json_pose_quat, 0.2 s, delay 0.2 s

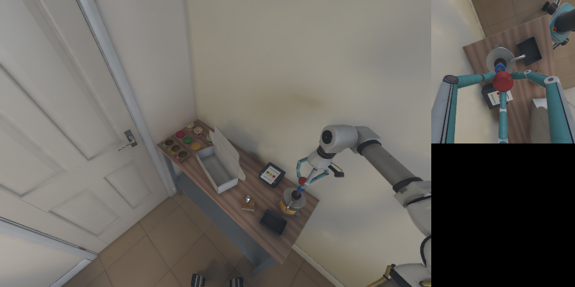R 541 -376 285, 0 0 -100, -1 100 0, 37, tips 0 -24 198, 21 12 198, -22 13 199. Base. Camera 113 -4 975, 68 6 -74, 8 -100 -1
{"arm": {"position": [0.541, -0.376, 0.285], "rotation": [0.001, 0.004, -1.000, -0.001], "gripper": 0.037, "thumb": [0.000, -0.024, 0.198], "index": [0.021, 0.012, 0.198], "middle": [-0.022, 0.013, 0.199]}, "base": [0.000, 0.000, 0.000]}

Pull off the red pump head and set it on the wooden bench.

{"arm": {"position": [0.568, -0.306, 0.214], "rotation": [0.003, 0.054, -0.999, -0.001], "gripper": 0.022, "thumb": [0.000, -0.004, 0.193], "index": [-0.004, -0.002, 0.189], "middle": [0.003, -0.004, 0.189]}}
